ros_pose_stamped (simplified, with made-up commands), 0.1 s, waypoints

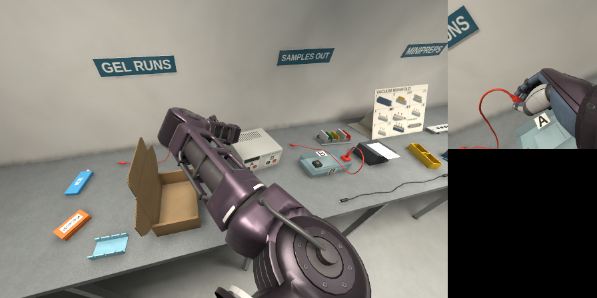R 592 -471 219, 83 42 -37, 46 -89 2, 8, tips 12 26 105, 20 46 106, 5 47 105, -9 36 47, -18 35 42. Base. Head -50 40. Camera 106 -68 612, 49 -58 -65, -77 -64 0
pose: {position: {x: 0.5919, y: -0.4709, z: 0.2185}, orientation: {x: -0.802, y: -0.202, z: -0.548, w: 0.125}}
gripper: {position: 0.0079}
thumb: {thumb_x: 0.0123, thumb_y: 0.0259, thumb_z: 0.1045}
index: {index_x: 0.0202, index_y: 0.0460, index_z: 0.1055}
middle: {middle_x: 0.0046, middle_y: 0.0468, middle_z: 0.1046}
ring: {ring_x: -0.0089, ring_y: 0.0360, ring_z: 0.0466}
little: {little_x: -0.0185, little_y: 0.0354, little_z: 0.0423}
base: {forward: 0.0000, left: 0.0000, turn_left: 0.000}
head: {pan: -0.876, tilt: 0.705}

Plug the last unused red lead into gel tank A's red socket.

pose: {position: {x: 0.5987, y: -0.4591, z: 0.2062}, orientation: {x: -0.729, y: -0.132, z: -0.653, w: 0.155}}
gripper: {position: 0.0000}
thumb: {thumb_x: 0.0139, thumb_y: 0.0378, thumb_z: 0.1007}
index: {index_x: 0.0183, index_y: 0.0403, index_z: 0.1036}
middle: {middle_x: 0.0053, middle_y: 0.0420, middle_z: 0.1028}
ring: {ring_x: -0.0082, ring_y: 0.0353, ring_z: 0.0473}
little: {little_x: -0.0179, little_y: 0.0345, little_z: 0.0431}
base: {forward: 0.0001, left: 0.0001, turn_left: 0.000}
head: {pan: -0.883, tilt: 0.706}
